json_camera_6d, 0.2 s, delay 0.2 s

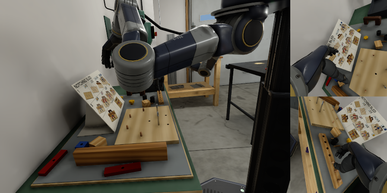R 111 -63 1153, 6 96 29, -73 24 -64, 21, tips 15 29 124, 24 65 125, 6 65 125, -10 40 66, -21 39 59. L -117 -140 675, 11 94 33, 72 16 -68, 96, tips 15 12 123, 21 -106 124, 4 -106 125, -13 -107 122, -28 -104 102. Base. Camera 417, -11 -94 -33
{"right": {"position": [0.111, -0.063, 1.153], "rotation": [0.682, 0.171, -0.711, -0.728, 0.240, -0.642], "gripper": 0.021, "thumb": [0.015, 0.029, 0.124], "index": [0.024, 0.065, 0.125], "middle": [0.006, 0.065, 0.125], "ring": [-0.010, 0.040, 0.066], "little": [-0.021, 0.039, 0.059]}, "left": {"position": [-0.117, -0.140, 0.675], "rotation": [0.688, -0.311, 0.656, 0.718, 0.159, -0.678], "gripper": 0.096, "thumb": [0.015, 0.012, 0.123], "index": [0.021, -0.106, 0.124], "middle": [0.004, -0.106, 0.125], "ring": [-0.013, -0.107, 0.122], "little": [-0.028, -0.104, 0.102]}, "base": [0.000, 0.000, 0.000]}

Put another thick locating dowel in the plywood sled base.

{"right": {"position": [0.112, -0.060, 1.156], "rotation": [0.683, 0.172, -0.710, -0.728, 0.245, -0.640], "gripper": 0.021, "thumb": [0.015, 0.029, 0.124], "index": [0.024, 0.065, 0.125], "middle": [0.006, 0.065, 0.125], "ring": [-0.010, 0.040, 0.065], "little": [-0.021, 0.039, 0.059]}, "left": {"position": [-0.117, -0.140, 0.675], "rotation": [0.688, -0.312, 0.656, 0.718, 0.160, -0.677], "gripper": 0.096, "thumb": [0.015, 0.012, 0.123], "index": [0.021, -0.106, 0.124], "middle": [0.004, -0.106, 0.125], "ring": [-0.013, -0.107, 0.122], "little": [-0.028, -0.104, 0.102]}, "base": [0.000, 0.000, 0.000]}
